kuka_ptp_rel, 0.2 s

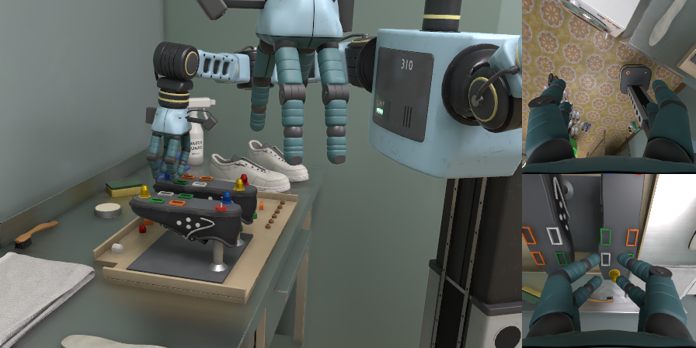R joints 78 44 -75 98 77 -97 -13, 509 -191 1109, 8 -4 -100, 42 91 0, 22, tips 18 -19 131, 19 19 131, -19 18 131, -19 -18 131. L joints -10 128 20 93 -52 93 -75, 430 388 1312, 0 0 -100, 0 -100 0, 112, tips 19 66 131, 19 -66 131, -19 -66 131, -19 66 131. Torso joints 839. Base. Camera 574 853 1413, -23 -93 -28, -97 23 3

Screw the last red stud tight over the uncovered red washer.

R: PTP_REL {A1 1.83, A2 -5.68, A3 -0.64, A4 -11.33, A5 -0.97, A6 -0.99, A7 13.14}
R: GRIP(21.6)
L: PTP_REL {A1 0.05, A2 0.04, A3 0.04, A4 -0.07, A5 0.05, A6 0.10, A7 -0.02}
